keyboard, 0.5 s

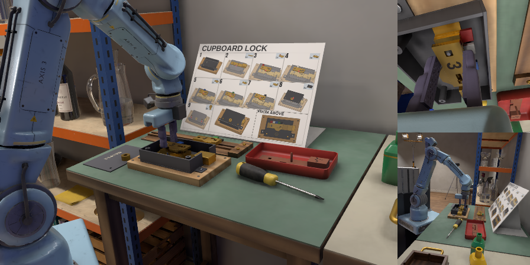R -91 313 893, 0 100 0, 58 0 81, 29. Base. Camera 375, -2 32 95, 100 7 0

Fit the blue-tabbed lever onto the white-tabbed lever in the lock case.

> f8 x29
